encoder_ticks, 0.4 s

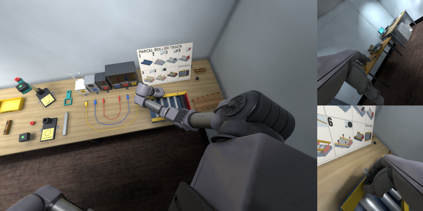R joints 15 5 64 -25 -99 124, 408 -415 78, 0 0 -100, -59 -81 0, 21, tips 15 27 124, 22 63 126, 5 64 125, -12 43 56, -28 40 50. L joints 20 10 80 -54 -109 76, 436 495 297, -26 37 -89, 11 -91 -41, 96, tips 15 12 123, 26 -105 124, 5 -106 125, -16 -106 122, -40 -102 103. Torso joints 636. Base. Head -60 68. Camera 189 -49 924, 19 -32 -93, -87 -50 0
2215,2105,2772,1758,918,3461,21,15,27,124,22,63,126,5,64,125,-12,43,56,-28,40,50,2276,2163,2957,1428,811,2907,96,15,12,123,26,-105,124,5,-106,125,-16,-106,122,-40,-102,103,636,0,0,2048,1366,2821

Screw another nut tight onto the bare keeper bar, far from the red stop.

2290,2123,2678,1860,833,3652,7,16,38,122,21,56,124,5,58,123,-12,43,56,-27,40,51,2276,2164,2957,1429,810,2907,96,15,12,123,26,-105,124,5,-106,125,-16,-106,122,-40,-102,103,636,0,0,2048,1366,2821
